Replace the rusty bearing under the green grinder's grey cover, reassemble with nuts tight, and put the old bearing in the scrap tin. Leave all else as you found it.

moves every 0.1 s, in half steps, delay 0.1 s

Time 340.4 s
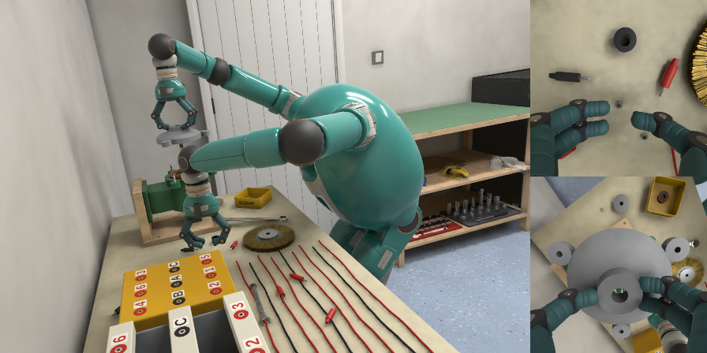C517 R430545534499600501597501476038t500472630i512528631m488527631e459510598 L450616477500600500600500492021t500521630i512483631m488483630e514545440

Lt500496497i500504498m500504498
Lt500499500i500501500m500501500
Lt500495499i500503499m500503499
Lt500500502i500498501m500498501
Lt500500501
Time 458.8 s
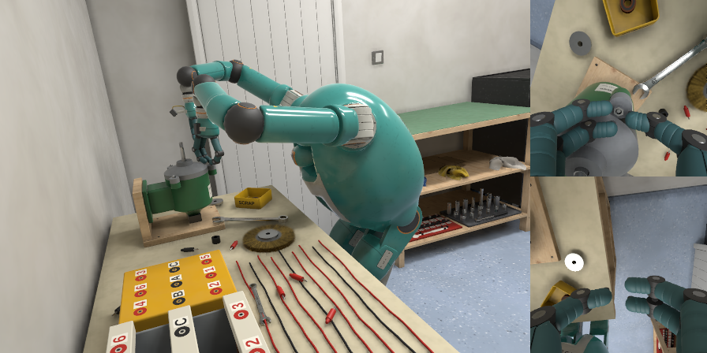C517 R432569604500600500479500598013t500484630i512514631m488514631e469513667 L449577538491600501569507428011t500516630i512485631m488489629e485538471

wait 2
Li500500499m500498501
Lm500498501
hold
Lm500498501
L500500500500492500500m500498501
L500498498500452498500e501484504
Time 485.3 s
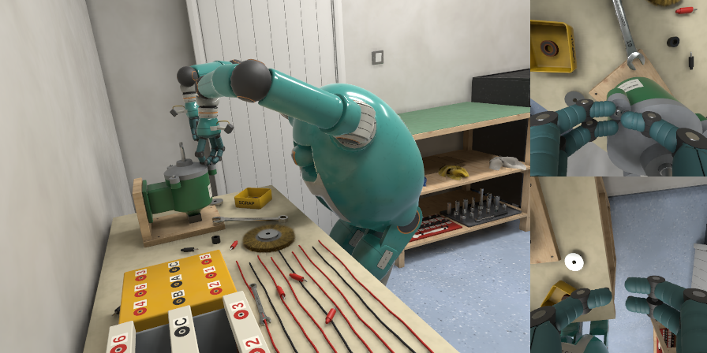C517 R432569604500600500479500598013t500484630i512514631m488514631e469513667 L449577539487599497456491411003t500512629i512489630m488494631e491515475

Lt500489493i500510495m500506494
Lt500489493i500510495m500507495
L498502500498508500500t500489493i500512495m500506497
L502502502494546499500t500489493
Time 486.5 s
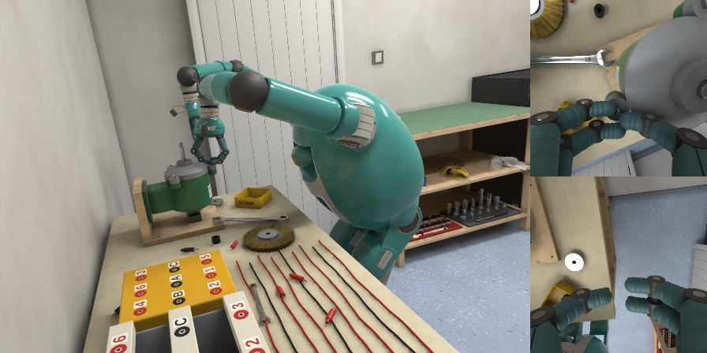C517 R432569604500600500479500598013t500484630i512514631m488514631e469513667 L450577540487599497406489533000t500510629i512489631m488500627e489521474

L507504495484612497500
L505504495484610497500
L506504493485610495500
L504504493485610495500e500512492
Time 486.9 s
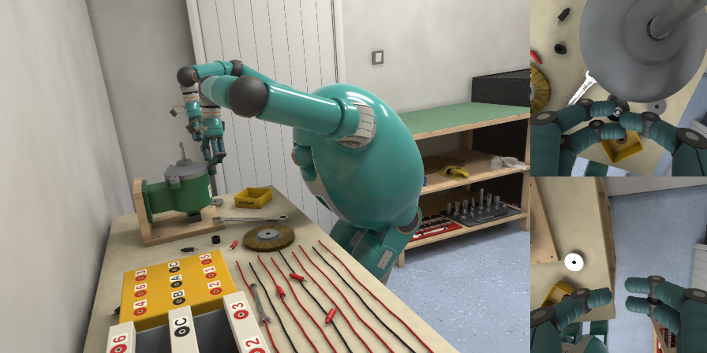C517 R432569604500600500479500598013t500484630i512514631m488514631e469513667 L451577540487599496451497587000t500509629i512489631m488500627e488523473

L502504492487608495500
L502502490486608497500t500489493i500514492
L500502490484610497500
L498502489484610497500
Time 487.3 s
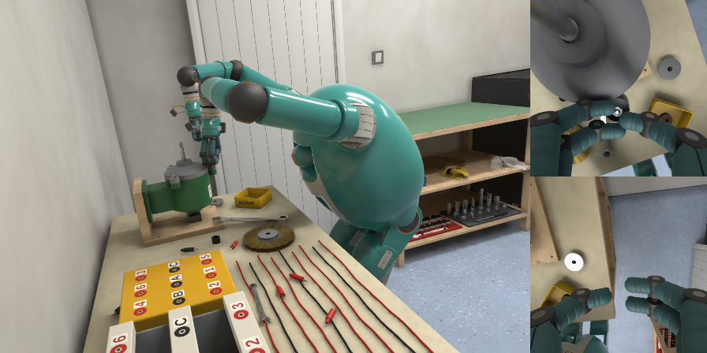C517 R432569604500600500479500598013t500484630i512514631m488514631e469513667 L451577539487599497539508592000t500509629i512488632m488500627e488527472

L496502491485610495500e499510494
L496502491485608495500i500515490m500503498
L493504493485610495500
L493504494487610495500
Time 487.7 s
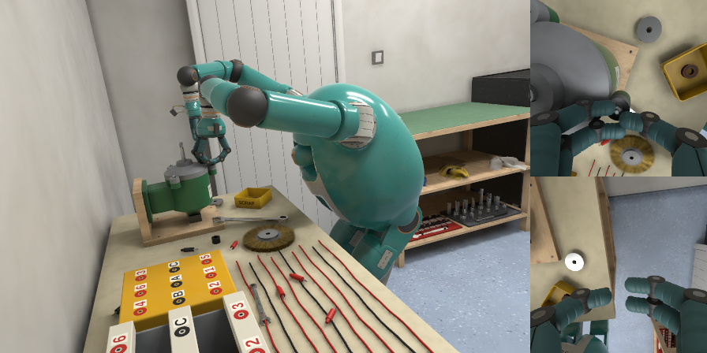C517 R432569604500600500479500598013t500484630i512514631m488514631e469513667 L451577538487599497593513534000t500509629i512489632m488500627e487529471

L493504494487610495500
L493502496484608497500
L492502498484602497500t500491495i500512493m500503499e495508505
L494504499490566498500t500497498i500504498m500501499e497504504
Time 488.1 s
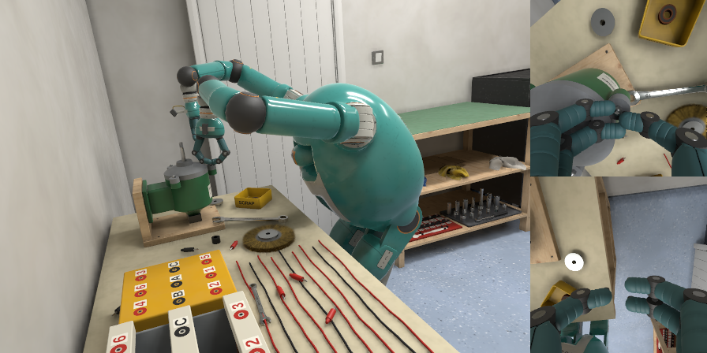C517 R432569604500600500479500598013t500484630i512514631m488514631e469513667 L450577538487599497589510455000t500509629i512488632m488500627e486532472

Lt500501500i500499500m500499500
Lt500502500i500498500m500497500
L498502498t500504500i500496501m500496500
Lt500505500i500495501m500495500
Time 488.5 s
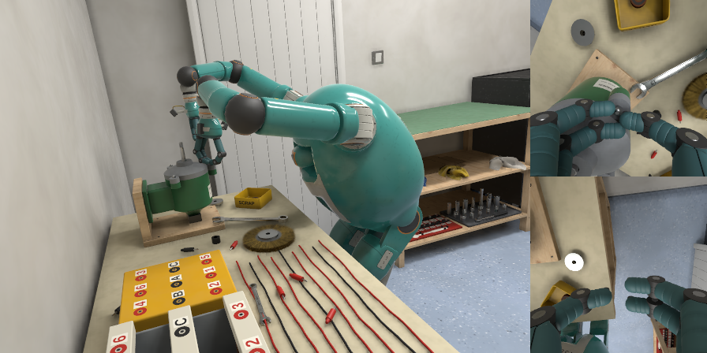C517 R432569604500600500479500598013t500484630i512514631m488514631e469513667 L449577538487599496578508438000t500511629i512488631m488499627e486532472

Li500494501m500488502
Li500494500m500488503
Lm500487504
Lm500490503
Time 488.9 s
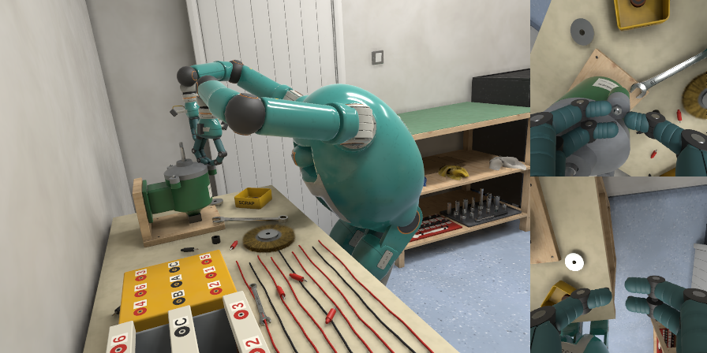C517 R432569604500600500479500598013t500484630i512514631m488514631e469513667 L449577537487599496578508438011t500515629i512483631m488490628e486532472

Li500501500m500491504
Lt500501501i500504500m500492504
hold
Lm500493505
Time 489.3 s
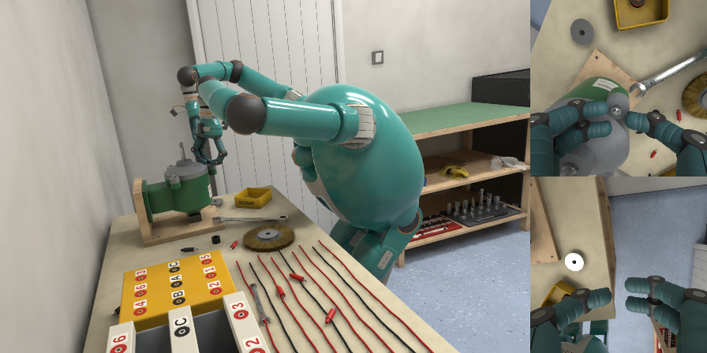C517 R432569604500600500479500598013t500484630i512514631m488514631e469513667 L450577537487599496578508438014t500516629i512483631m488486629e486532472

hold
R504500501 L496502499i500501500
R535500509 L496492499500500498500m500493506
R569500520 L497480495
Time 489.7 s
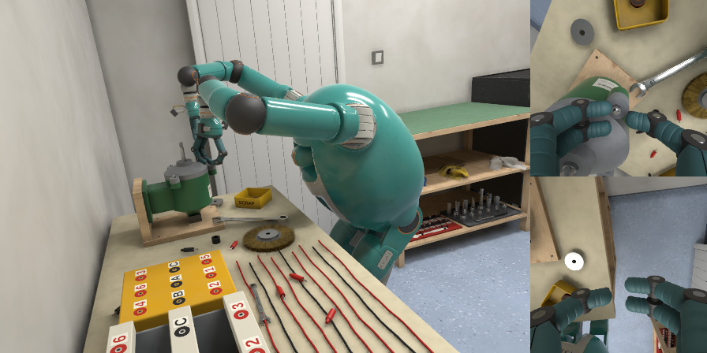C517 R435569604500600500479500598013t500484630i512514631m488514631e471514669 L449576537487599497578508438014t500516630i512485631m488484631e486532472

R587500526 L506466473500492498500
R583498523e528528545 L518460444501484496500m500501500
R552500513 L525472417501478494500m500505497
R517502506 L529490402502474492500m500506496
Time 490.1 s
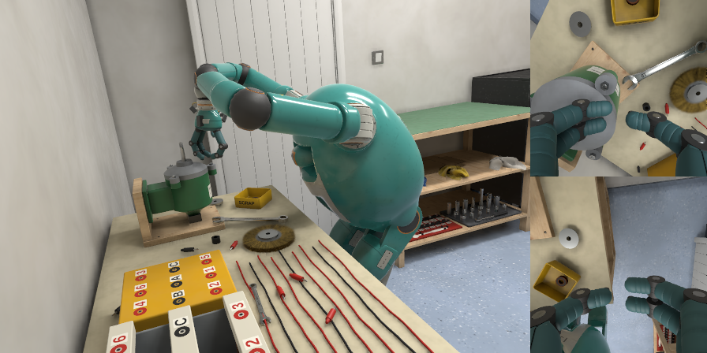C517 R450569609500600500479500598013t500484630i512514631m488514631e476517677 L452570529489599496583507445016t500516630i512485631m488480634e489529468

L530500396504472493500e562502425
L530500396503472495500e570498429
L532498396503472495500
R500500500 L531498398504472493500
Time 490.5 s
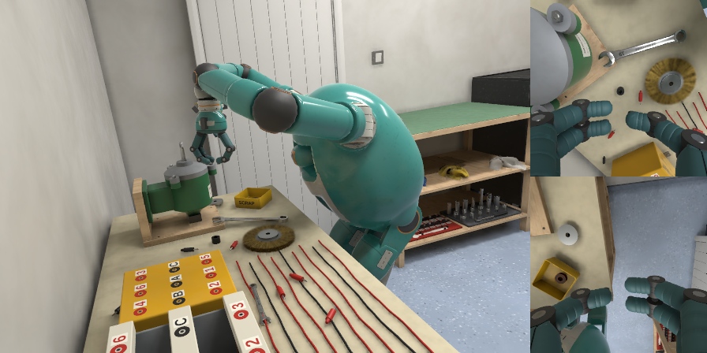C517 R451569609500600500479500598013t500484630i512514631m488514631e477518678 L459569507495600497593504463014t500516630i512485631m488485631e503529452

L530498396504472493500
L530500396503474495500
L532500396501480496500
L530498406501486496500
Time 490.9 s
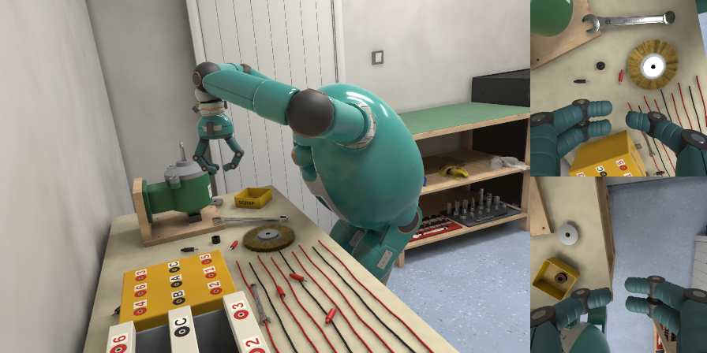C517 R451569609500600500479500598013t500484630i512514631m488514631e477518678 L465569484499600500598501483014t500516630i512485631m488485631e519531440

L518498442
L504500480500498500500
hold
hold
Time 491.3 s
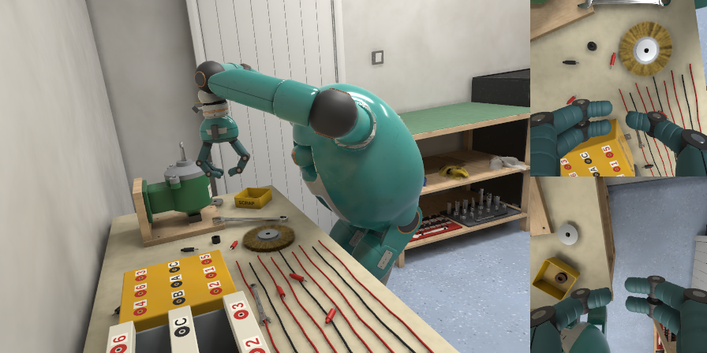C517 R451569609500600500479500598013t500484630i512514631m488514631e477518678 L469569473500600501599500487014t500516630i512485631m488485631e529532435

hold
hold
B501501502
B502505508
B502511517
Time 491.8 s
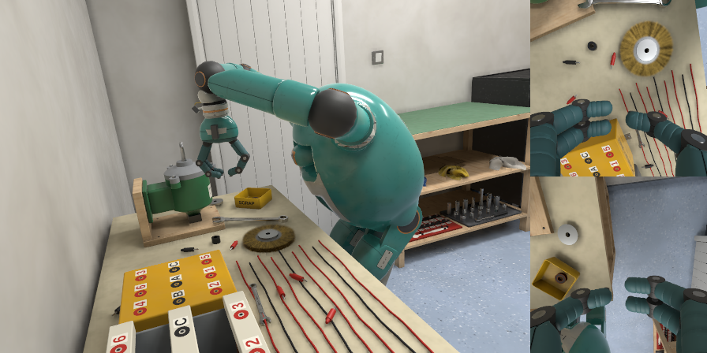C517 R451569608500600500479500598013t500484630i512514631m488514631e475518677 L469569473500600500599500488014t500516630i512485631m488485631e530532434

B503517527
B503523535
B504527542
B505531548
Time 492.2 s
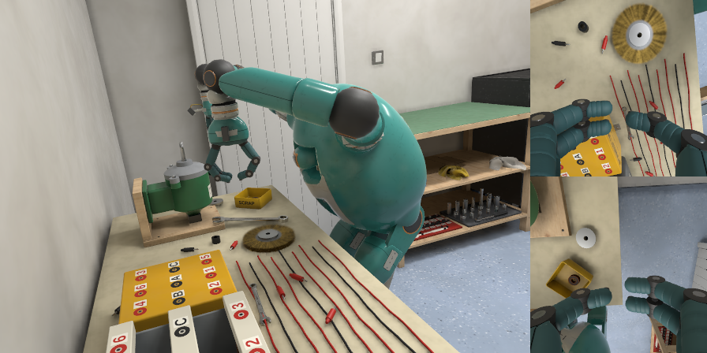C517 R449569591500600500470500595013t500484630i512514631m488514631e467518658 L479569457500600500600500497013t500516630i512485631m488485631e546532423

B505533552
B505535555
B505536557
B505536557
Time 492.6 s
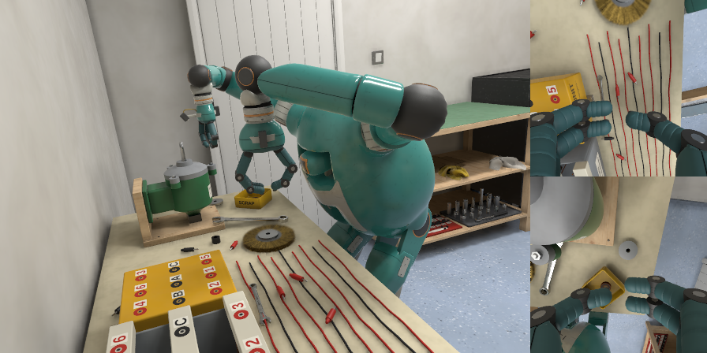C517 R449569562501600500457500590013t500484630i512514631m488514631e458518635 L497569434500600500599500511013t500516630i512485631m488485631e565532411

B504535554
B504533551
B504529546
B504525540
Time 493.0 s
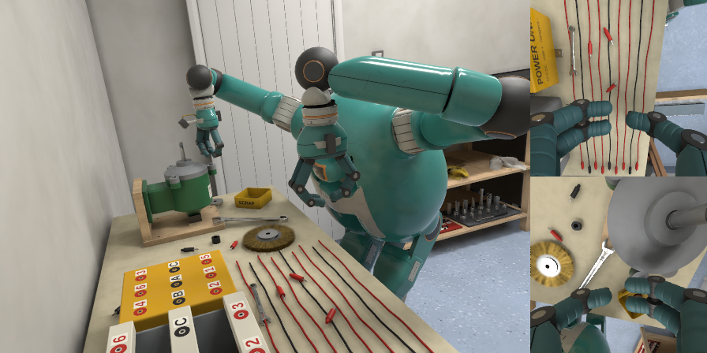C517 R456569525500600500441500581013t500484630i512514631m488514631e451518595 L527569408500600500596500529013t500516630i512485631m488485631e601532397

B503521533
B503516525
B502510516
B501504507
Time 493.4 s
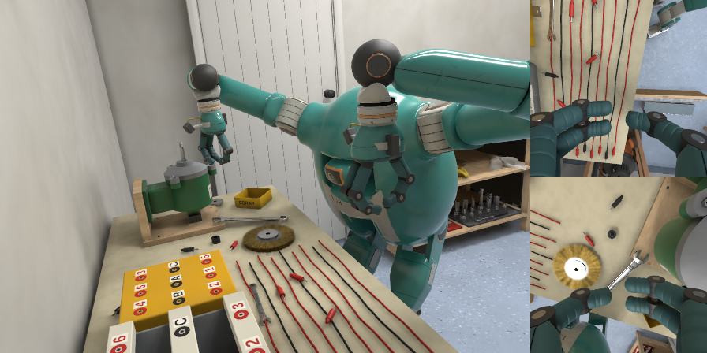C517 R462569507500600500434500575013t500484630i512514631m488514631e450518579 L543569397500600501593500537013t500516630i512485631m488485631e615532393

hold
hold
hold
hold
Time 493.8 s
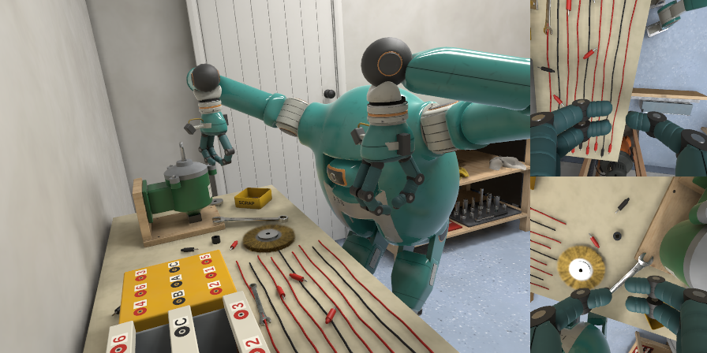C517 R462569506500600500434500575013t500484630i512514631m488514631e450518579 L544569397500600500593500538013t500516630i512485631m488485631e616532393

R506496473500472500500t500497500i500503500m500503500
R511494445500442500500t500496500i500505500m500505500
R517512426500420500500t500496500i500504500m500504500
R519534416500406500500e487490414
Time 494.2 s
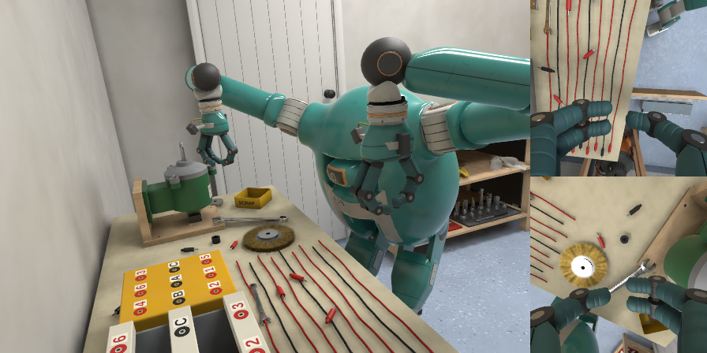C517 R463568501500600500419500559017t500482630i512516631m488516631e449516573 L544569397500600500593500538013t500516630i512485631m488485631e616532393

R520546414500400498500e488498408
R520546414500400498500e490506408
R520546414498400500500e492516409
R520546414498398500500e496522409
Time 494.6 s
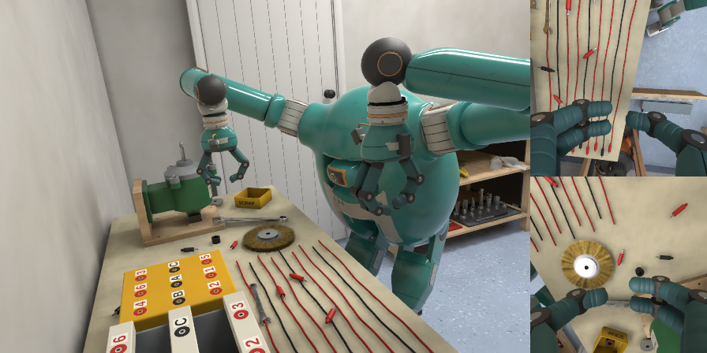C517 R468578480500600501402500482022t500480630i512519631m488519631e446517547 L544569397500600500593500538013t500516630i512485631m488485631e616532393

R520546414498398498500e500528410
R520546414498398498500e506530411
R519546416498398500500e510536414
R519546416498398500500e513542417
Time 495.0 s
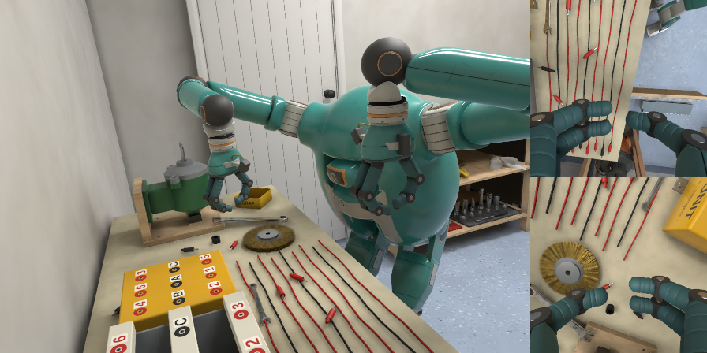C517 R472588461500600501442501419022t500480630i512519631m488519631e448523528 L544569397500600500593500538013t500516630i512485631m488485631e616532393

R520546414498400500500e519542420
R519548416498404500500e524542423
R518560424498426500500e527542428
R515568440500456500500
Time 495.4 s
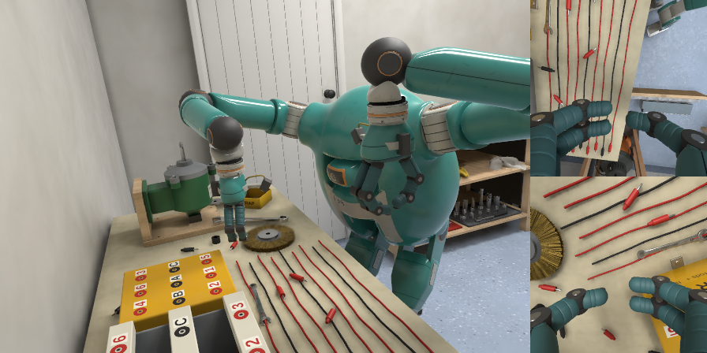C517 R476598442500600500510500400022t500480630i512519631m488519631e453533510 L544569397500600500593500538013t500516630i512485631m488485631e616532393

R507544465498480500500
R502516490498494500500
hold
R500498502
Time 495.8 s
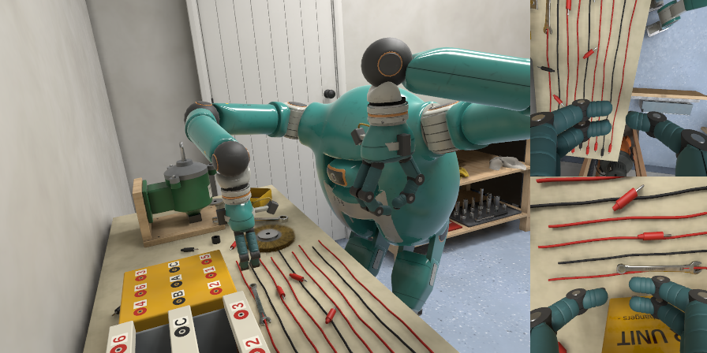C517 R478606436500600500523500403022t500480630i512519631m488519631e455537506 L544569397500600500593500538013t500516630i512485631m488485631e616532393

hold
hold
R502524498500502500500
R505550497500504500500
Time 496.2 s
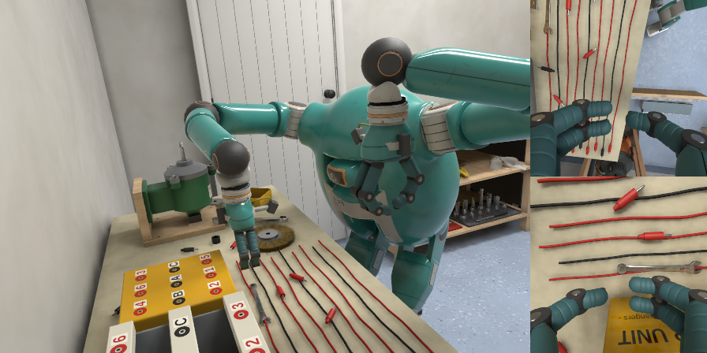C517 R478608436500600500523500403022t500480630i512519631m488519631e455538506 L544569397500600500593500538013t500516630i512485631m488485631e616532393

R507562497500506500500
R505556497500506500500
R505544497500504500500
R502528498
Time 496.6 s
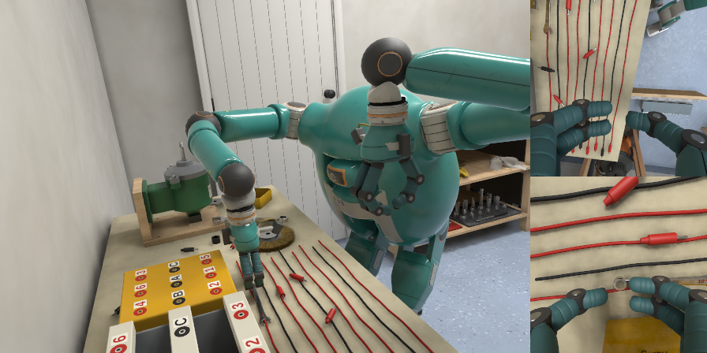C517 R479620435500600500519500402022t500480630i512519631m488519631e455545503 L544569397500600500593500538013t500516630i512485631m488485631e616532393

R500518500
R500512502
R500508502
R500506502
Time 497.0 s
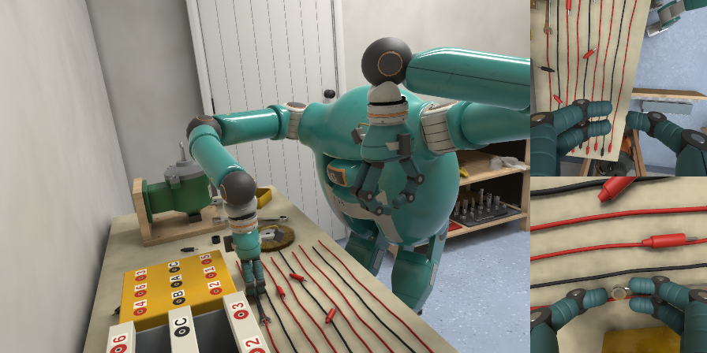C517 R479622435500600500519500402021t500480630i512518630m488518630e455546503 L544569397500600500593500538013t500516630i512485631m488485631e616532393

Ri500501501m500501501
hold
Rt500505500i500497501m500497501
Rt500506500i500496501m500496501
hold
Rt500499500i500496501m500495501
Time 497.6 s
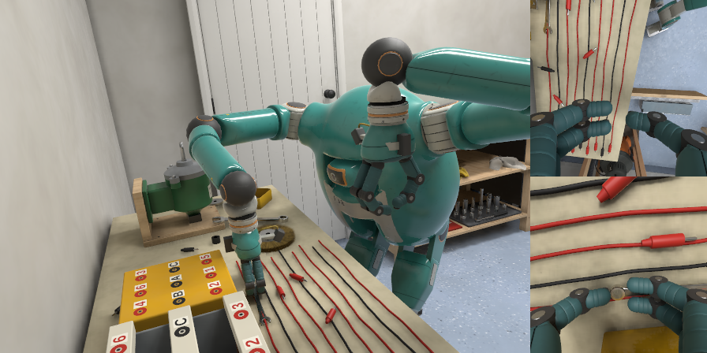C517 R479622435500600499519499402015t500484630i512516630m488516630e455546503 L544569397500600500593500538013t500516630i512485631m488485631e616532393

Ri500495500m500495500
Rm500495500
Ri500495500m500495500
Ri500496501m500495501
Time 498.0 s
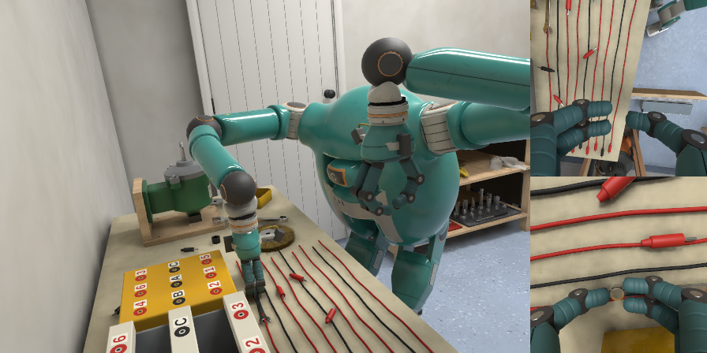C517 R479622435500600499519499402012t500482630i512512630m488511630e455546503 L544569397500600500593500538013t500516630i512485631m488485631e616532393

Ri500496501
Ri500496501m500496501
Ri500496500m500496500
Rt500503499i500501500m500499500
